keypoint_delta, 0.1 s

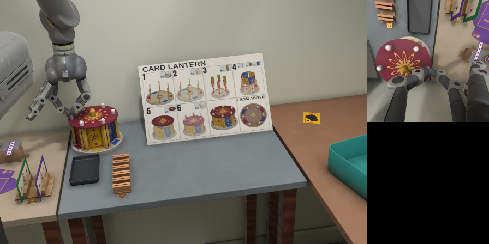R -366 564 1199, -7 100 -1, -98 -7 -17, 0, tips 0 -9 175, 30 111 168, 0 9 178, -30 112 167. Camera 688, -3 46 89, 100 6 0

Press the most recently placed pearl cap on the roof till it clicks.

R499519500500500499501500498t500504498i500507495m500492497r500505496
